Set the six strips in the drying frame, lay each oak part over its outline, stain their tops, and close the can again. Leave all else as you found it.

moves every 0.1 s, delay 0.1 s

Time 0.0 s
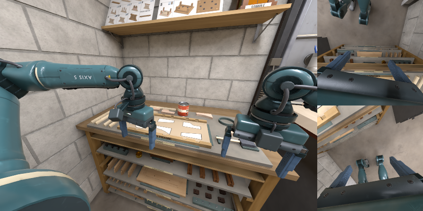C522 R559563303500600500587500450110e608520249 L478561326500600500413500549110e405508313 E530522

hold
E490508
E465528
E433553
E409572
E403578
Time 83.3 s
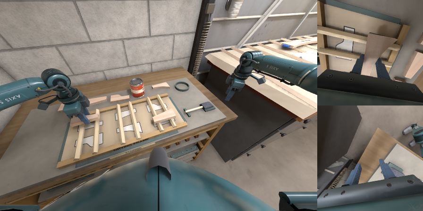C546 R597602368500600500455500410053e607536295 L413602329500600499466501594034e368543268 E500546

hold
L500500500
L500504500
L500509501500501499500
L501510501501502499500
L501509501501502500500
L500506500
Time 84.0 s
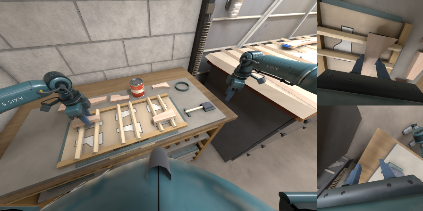C546 R597602368500600500455500410053e607536295 L413605330501600500468500595034e369544268 E500546

L500503500500501500513
hold
hold
hold
hold
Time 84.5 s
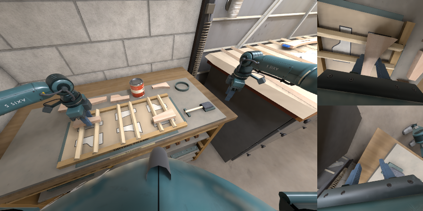C546 R597602368500600500455500410053e607536295 L413606330501600500469500595034e369545269 E500546

hold
hold
L500500500
L500498500
L500490500
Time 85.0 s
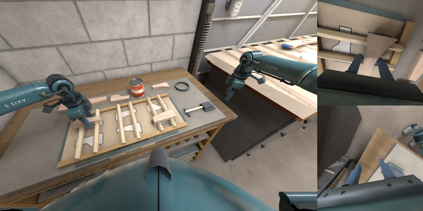C546 R597602368500600500455500410053e607536295 L413606330501600500469500595047e369545268 E500546

L498480501500500500529
L488476508
L476478515
L461486523500501500500
L450493530500502500500
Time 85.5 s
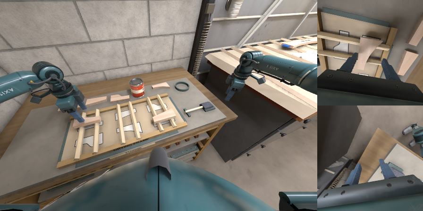C546 R597602368500600500455500410053e607536295 L406596334501600500470500595074e368542268 E500546

L446498532500502501500
L444499533500502501500
L444500533500502501500
L445502532501502501500e514496526
L453505528e517498527
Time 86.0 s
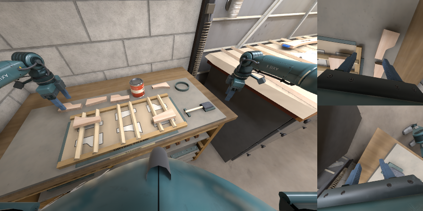C546 R597602368500600500455500410053e607536295 L376595352502600499473501596076e372543275 E500546

L464508521501501502500e517502526
L479514512
L491515506
L497510502
L499505501
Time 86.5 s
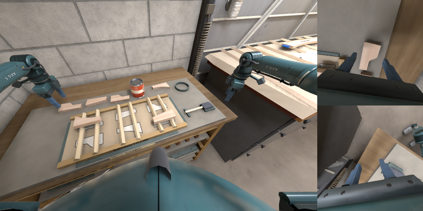C546 R597602368500600500455500410053e607536295 L363601360501600500474500597076e379544286 E500546

hold
hold
hold
L500507500
L499516499
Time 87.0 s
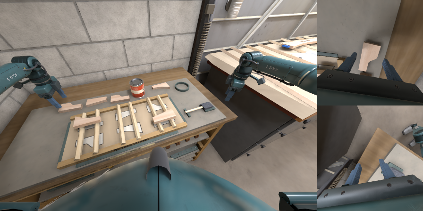C546 R597602368500600500455500410053e607536295 L363602360500600500474500597076e379544286 E500546

L499522500
L500523500
L501521500
L500517500
L500510500
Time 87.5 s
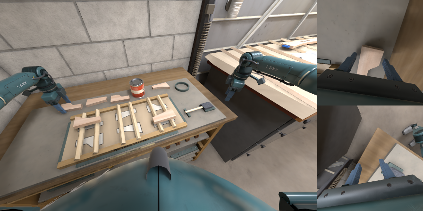C546 R597602368500600500455500410053e607536295 L363613360500600500474500597076e380549287 E500546

L500504500500500500460
L500501500500501500460
L500501501500500500460
L500501501500500501460
L500501501500500501490
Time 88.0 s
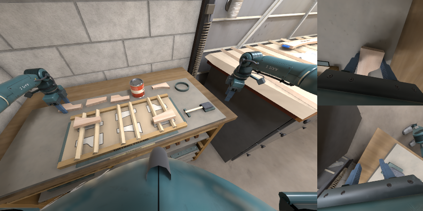C546 R597602368500600500455500410053e607536295 L363615360500600500474500597057e381550288 E500546

L500502500500500500490
L500500500500500500490
L500492500
L501483500500501500500
L506477495500508500500
L512477490500517500500
